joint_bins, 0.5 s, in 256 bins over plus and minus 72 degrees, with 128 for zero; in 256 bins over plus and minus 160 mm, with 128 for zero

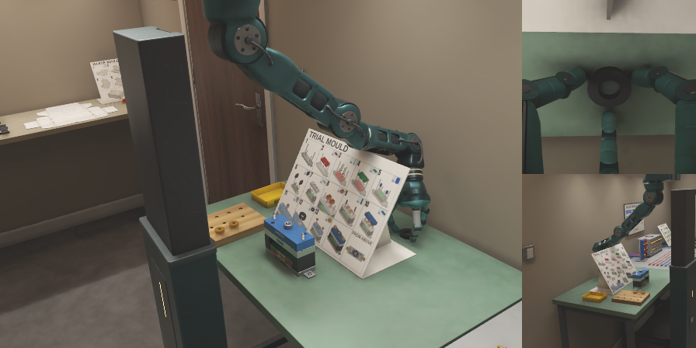R joints 2 43 26 -35 -88 -58, 534 -77 16, 0 2 -100, 45 89 2, 56, tips 0 -36 152, 31 18 152, -32 18 152. Torso joints 831. Base. Camera -373 -977 746, 41 82 -39, 88 -47 -7

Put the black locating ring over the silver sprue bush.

128 128 128 128 128 128 71 128 135 128 122 125 128 133 126 128 128 128 128 128
